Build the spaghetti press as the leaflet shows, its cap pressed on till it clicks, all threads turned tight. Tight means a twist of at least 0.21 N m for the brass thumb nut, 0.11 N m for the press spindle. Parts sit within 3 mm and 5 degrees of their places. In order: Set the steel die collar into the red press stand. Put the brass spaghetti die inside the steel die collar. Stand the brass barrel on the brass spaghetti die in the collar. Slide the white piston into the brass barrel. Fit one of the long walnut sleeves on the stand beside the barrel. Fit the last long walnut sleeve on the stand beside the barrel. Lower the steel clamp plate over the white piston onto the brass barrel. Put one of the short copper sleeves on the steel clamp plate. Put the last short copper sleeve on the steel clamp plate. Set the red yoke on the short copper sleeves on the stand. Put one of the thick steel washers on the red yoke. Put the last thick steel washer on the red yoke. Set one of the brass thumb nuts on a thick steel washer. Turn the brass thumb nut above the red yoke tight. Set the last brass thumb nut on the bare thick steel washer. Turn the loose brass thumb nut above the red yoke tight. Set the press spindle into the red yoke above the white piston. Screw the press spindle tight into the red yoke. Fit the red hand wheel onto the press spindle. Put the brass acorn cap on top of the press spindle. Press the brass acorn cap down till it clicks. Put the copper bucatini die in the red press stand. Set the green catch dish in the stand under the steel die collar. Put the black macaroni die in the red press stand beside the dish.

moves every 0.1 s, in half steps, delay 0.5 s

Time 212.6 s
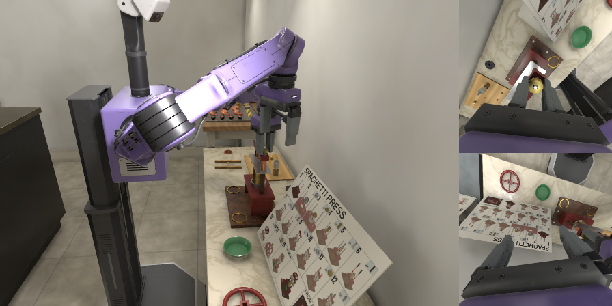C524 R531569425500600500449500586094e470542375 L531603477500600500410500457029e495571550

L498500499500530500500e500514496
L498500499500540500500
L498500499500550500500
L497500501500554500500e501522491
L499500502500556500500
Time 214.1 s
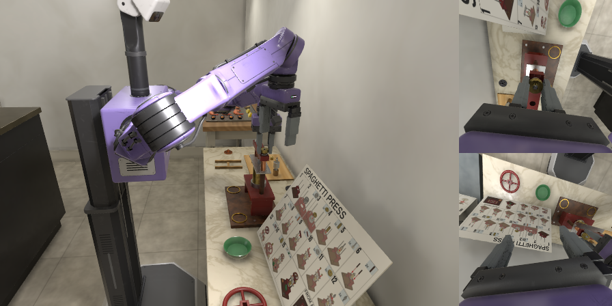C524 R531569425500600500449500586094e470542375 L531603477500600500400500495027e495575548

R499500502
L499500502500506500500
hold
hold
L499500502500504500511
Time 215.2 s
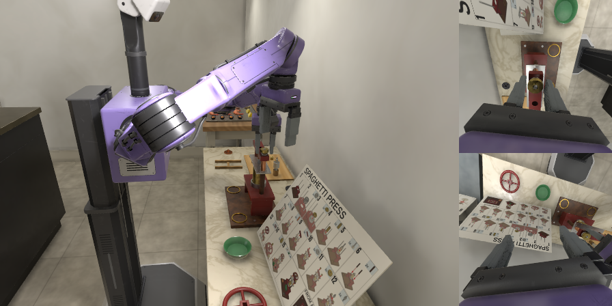C524 R531569425500600500449500586094e470542374 L530603477500600500400500507038e495576548

L500426514
L503416530500490500500
L504424550500472500500
L508450571500452500500
L507480587500436500500e487452589
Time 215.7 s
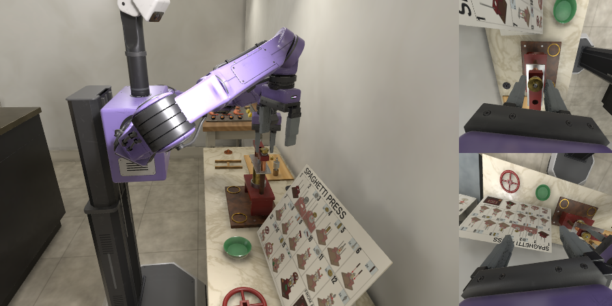C524 R531569425500600500449500586094e470542374 L531600478500600500400500508038e495574548

L510506601499428502500
L511524611499422502500
L511534618499422502503
L510540620502420501500
L510544620502420501500e467508598
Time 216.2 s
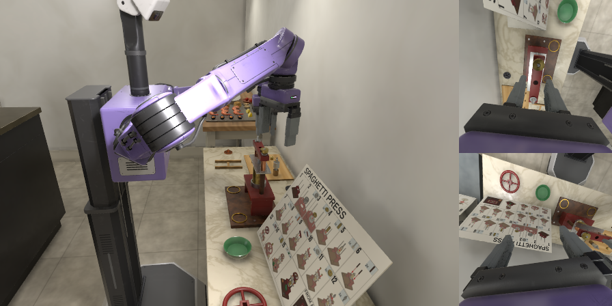C524 R531569425500600500449500586094e470542374 L532587489501600500402501483038e494562556

L509546617502420501500e467518590
L511550615500420500500e461518589
L510554612500422500500e461520582
L509558610500422500500e457518577
L509562607502422501500e457520570
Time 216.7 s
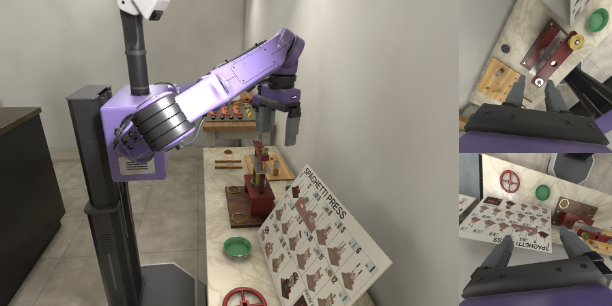C524 R531569425500600500449500586094e470542374 L534594512500600500425500434041e489560577

L510566605502422501500e459526562
L509570602502420501500
L508574600500420500503
L510578598500420500500
L509582595500422500500
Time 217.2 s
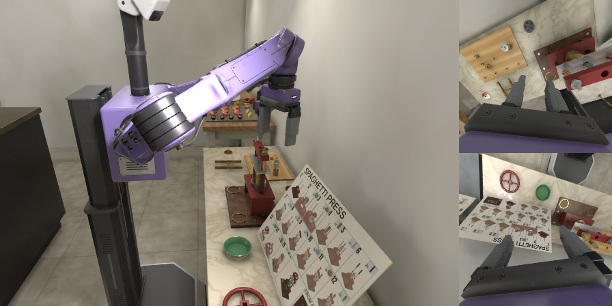C524 R531569425500600500449500586094e470542374 L536604532500600500464500407041e481565594

L507584594500422500500e461530539
L508586592500422500500e464532534
L508588592500420500500e466534531
L508588592500420500500e468530525
L508588592500422500500e469528523
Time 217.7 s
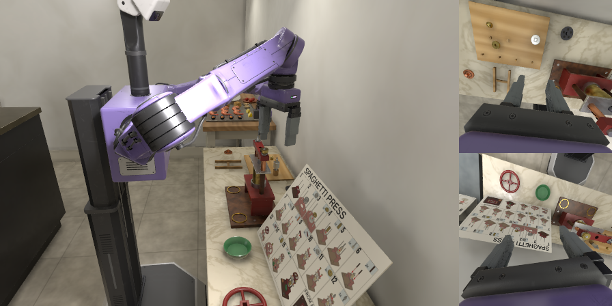C524 R531569425500600500449500586094e470542374 L538620553500600500523500403044e473570604

L507588591503422499500e474526519
L508588592503422499500e480530513
L507586587503424499503
L507580582500428500500
L505572567500442500500
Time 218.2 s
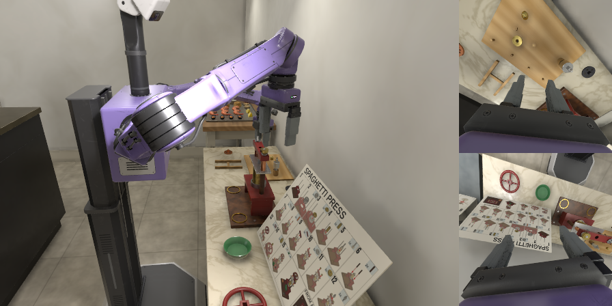C524 R531569425500600500449500586094e470542374 L539638571499600499570500429044e466576610

L502558546500460500500
L501542524
L501524510501492498500
L501512503
hold
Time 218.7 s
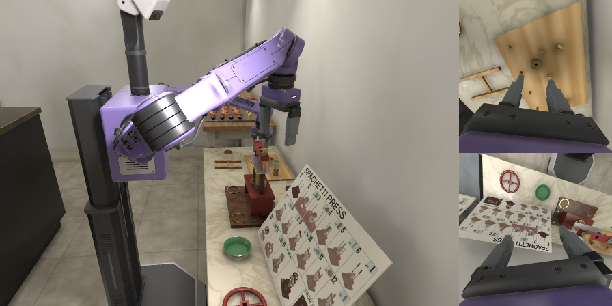C524 R531569425500600500449500586094e470542374 L541653586499600500594501467047e463581612

hold
hold
hold
hold
L504512498
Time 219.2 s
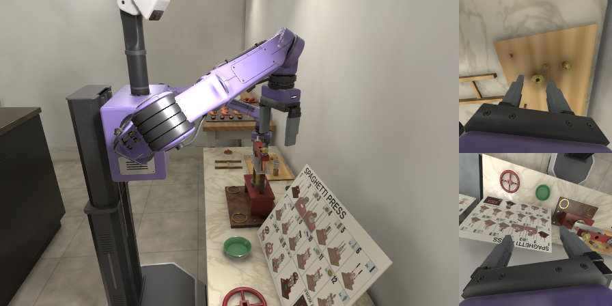C524 R531569425500600500449500586094e470542374 L541658590500600500597500475047e463582612

L507526497
L507536497
L506536499
L503528499
L501518498
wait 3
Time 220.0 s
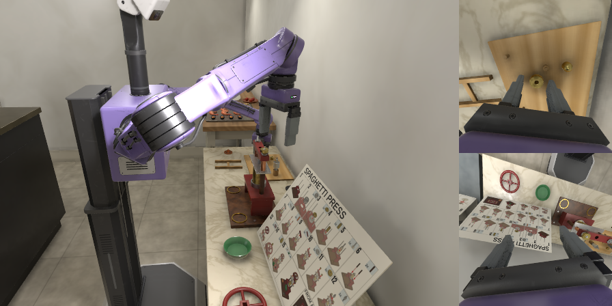C524 R531569425500600500449500586094e470542374 L542663589499600500597501475047e464584611

L499500502500500500460
L499500502500500500460
L499500502500500500462
L500500500
hold
hold
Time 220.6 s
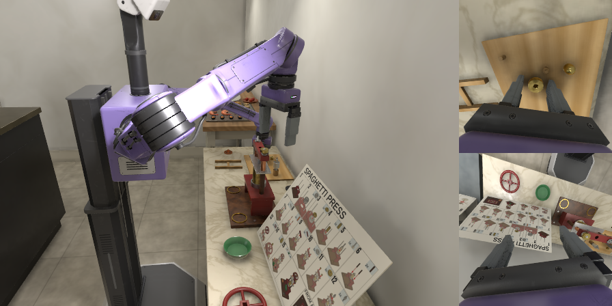C524 R531569425500600500449500586094e470542374 L542665589500600500597500475047e465585610

L500484500
L499464497
L497432489500492500500e492480509
L494408475500482500500
L492392453500460500500
L488386433500440500500
L486386416499426502500
L483388409499420502500e514446490
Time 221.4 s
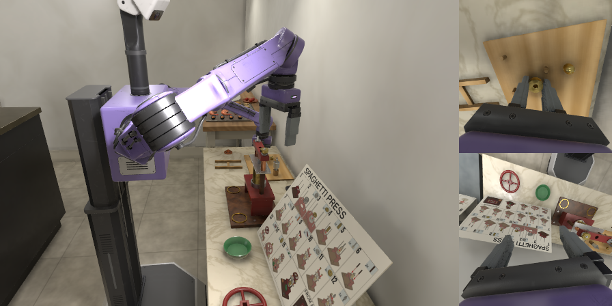C524 R531569425500600500449500586094e470542374 L542661589500600500597500476028e464583611

L483388407499418502500e516448486
L481390406499418502500
L482390404499418502500
L482392401499418502500
L481396398500418500500
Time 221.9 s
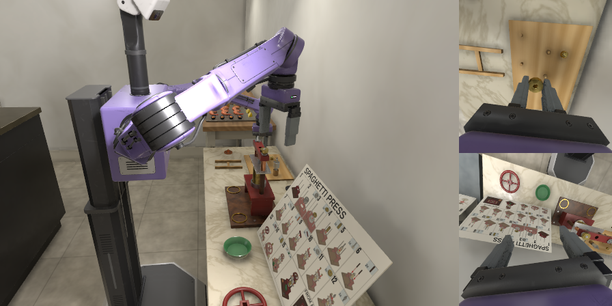C524 R531569425500600500449500586094e470542374 L540642579500600500600500508028e464574612

L480402393500416500500e526426455
L480410388500416500500
L479420383499416502500
L478430377499416502500
L476438372499416502500e524426423
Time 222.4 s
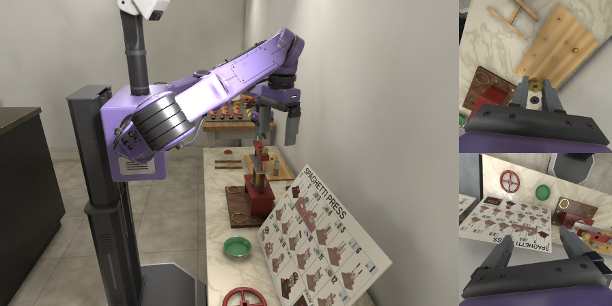C524 R531569425500600500449500586094e470542374 L537620560500600500581500559028e468561607

L476444369500416500500e523428415
L477450367498418499500e520434408
L476458372498422499500e513436407
L478466385498430499500e509446411
L483482414498448499500
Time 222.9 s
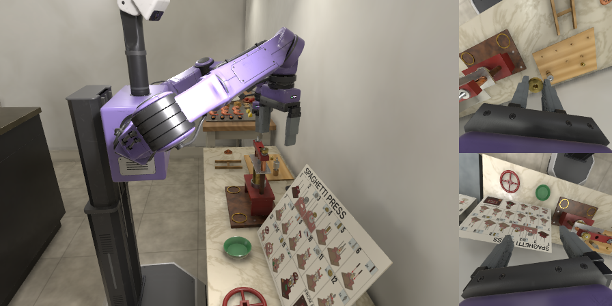C524 R531569425500600500449500586094e470542374 L532602535500600500531500595028e473545594

L489500446500466500500
L495510473
L499510490
hold
hold
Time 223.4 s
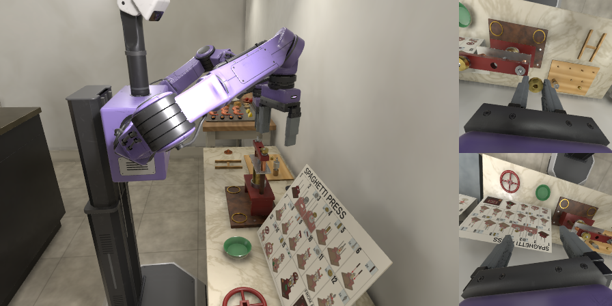C524 R531569425500600500449500586094e470542374 L528595512500600500484500599028e476534577

hold
hold
hold
L499502502
L499504502
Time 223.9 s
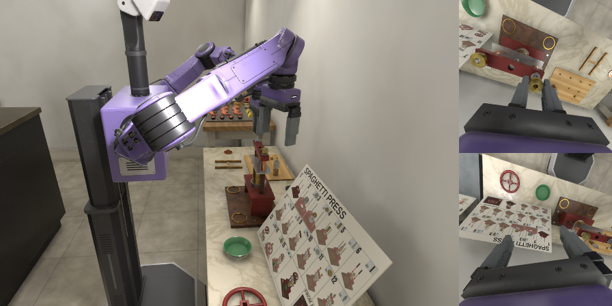C524 R531569425500600500449500586094e470542374 L528596507500600500473500596028e477533574

L500508500
L500512500
L498514499
L498514499
L500514500498500499500
L500514500
L499514502
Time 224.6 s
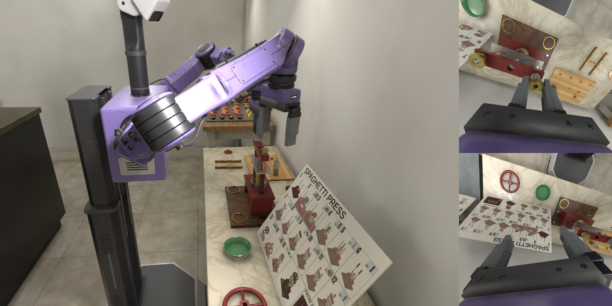C524 R531569425500600500449500586094e470542374 L528596507500600500473500596028e477533574

L499514502
L499510502
L500508500
L500500500
hold
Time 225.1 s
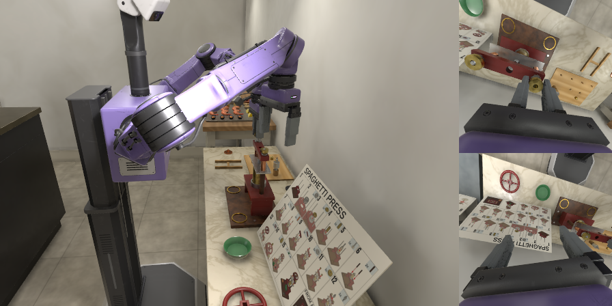C524 R531569425500600500449500586094e470542374 L527600507500600499473501596028e478534575

hold
hold
hold
hold
L499500502502542501500
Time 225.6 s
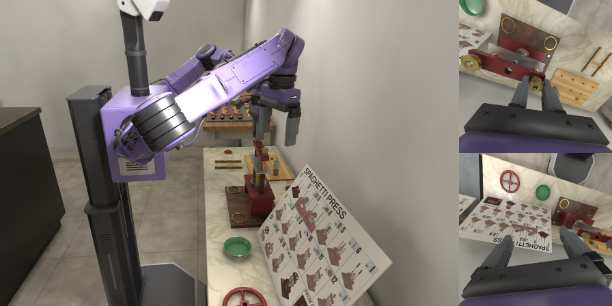C524 R531569425500600500449500586094e470542374 L528601507500600499473501596028e478534575

L499500502502586501500e517532515
L499500502502624501500
L499500502500638500500e527556521
L499500502500642500500
L499500502500642500500e524560518
L499500502500642500500
L500500500500642500500e521558511
L500500500500642500500
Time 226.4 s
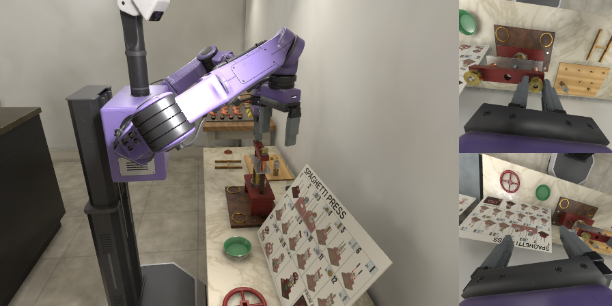C524 R531569425500600500449500586094e470542374 L528601507500600500526500597028e480540577

L500500500498642499500e519560507
L500500500498644499500
L500500500498644499500e518560502
L500500500501644498500e516562501
L500500500501642498500
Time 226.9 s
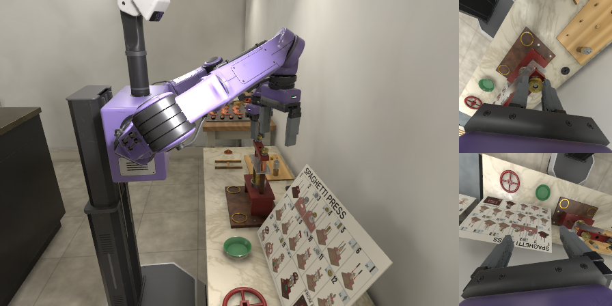C524 R531569425500600500449500586094e470542374 L528601507500600500591500542028e485551580

L500500500500642500500e514560492
L498500499500642500500
L498500499500642500500e511562490
L498500499498642499500
L498500499498644499500e506540490
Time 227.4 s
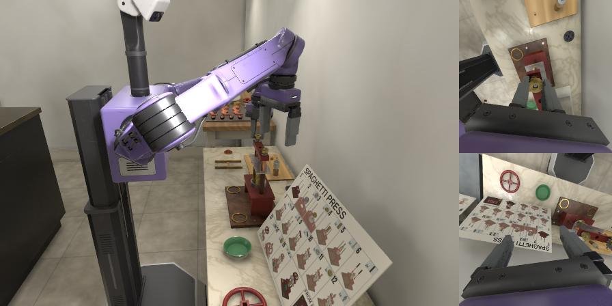C524 R531569425500600500449500586094e470542374 L528601507500600500580500441027e488562580

L498500499500640500500e502522497
L498500499500622500500e498502499
L498500499500596500500
L497500501500560500500
L497500501500532500500
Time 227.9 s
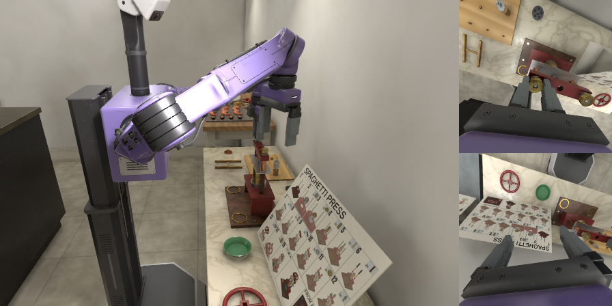C524 R531569425500600500449500586094e470542374 L528601507500600500497500400027e490573578

hold
hold
hold
hold
L497500501500456500511
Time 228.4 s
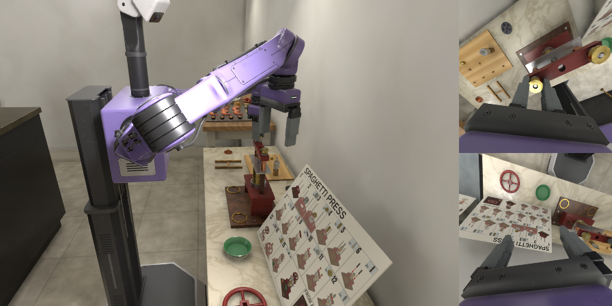C524 R531569425500600500449500586094e470542375 L528601507500600500439500421027e491574577

L497500501500412500500e494466510
L499500502500372500500
L501500503500358500500e488444511
L502500501500356500500
L500500500500354500500e486444508
L500498500500354500500
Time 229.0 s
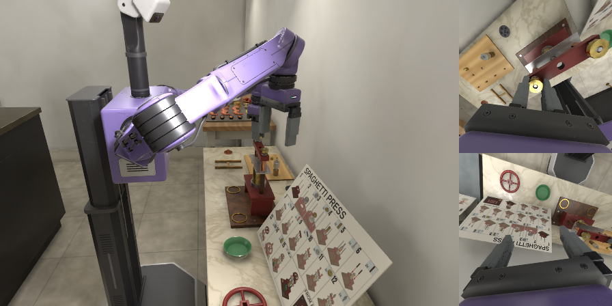C524 R531569425500600500449500586094e470542375 L528601507500600500445500417038e490572578

L500498500500354500500e483446504
L500500500500356500500
L500500500500356500500e482446498
L500500500500356500500
L500498500500354500500e480446494
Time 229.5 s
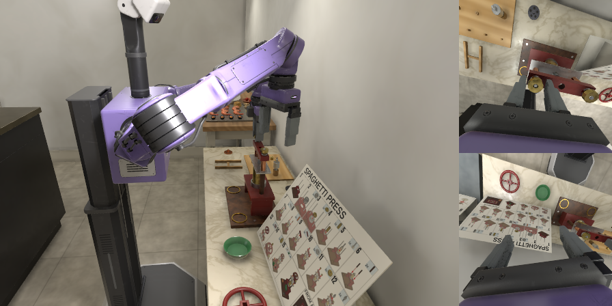C524 R531569425500600500449500586094e470542375 L528601507500600500545500411038e488560580

L499498502500354500500
L499498502500354500500
L500500500500356500500e475444484
L500500500500356500500
L500500500500356500500e475450480
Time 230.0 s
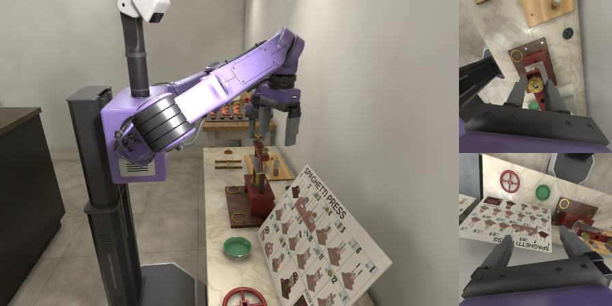C524 R531569425500600500449500586094e470542375 L528601507500600500598500478038e484549579

L500498500498354499500
L500498500500354500500e472450473
L500498500500354500500
L500500500500356500500e470452465
L500500500500356500500
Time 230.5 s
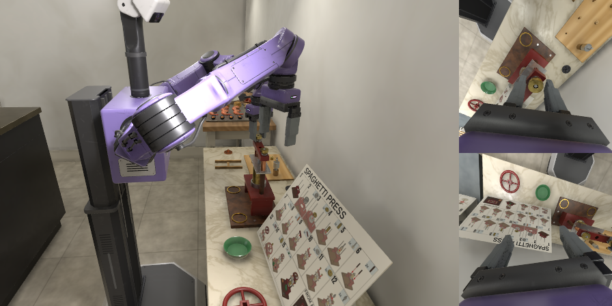C524 R531569425500600500449500586094e470542375 L528601507500600500565500576038e479538575

L500500500500356500500e467454458
L501498503500354500500
L502498501500354500500
L500498500500358500500e465460447
L500500500500378500500
